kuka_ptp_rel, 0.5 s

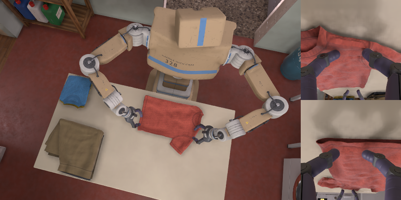R joints 103 40 -111 99 -51 19 -26, 421 -172 34, 0 45 -89, -100 0 0, 36, tips 0 -26 146, 0 26 146. L joints 103 39 -111 98 -50 19 -27, 424 171 34, 0 -45 -89, 100 -1 0, 35, tips 0 26 146, 0 -26 147. Torso joints 433. Base. Camera 625 -63 1263, -27 -6 -96, -23 97 0

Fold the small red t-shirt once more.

R: PTP_REL {A1 -1.92, A2 -0.27, A3 -0.21, A4 -0.67, A5 1.50, A6 -0.93, A7 -0.84}
R: GRIP(35.7)
L: PTP_REL {A1 -1.78, A2 -0.32, A3 -0.20, A4 -0.80, A5 1.35, A6 -0.67, A7 -0.81}
L: GRIP(35.6)
